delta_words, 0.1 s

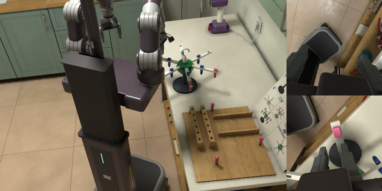R 14 1152 1592, 0 100 0, 51 0 86, 26. L -270 1091 1695, 0 100 -1, 96 0 28, 94. Base. Camera 1363, -5 68 73, 100 7 0

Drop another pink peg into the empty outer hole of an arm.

R right 34 up 8 near 55 cw 11 L right 1 near 1 tipaway 0 B500500500
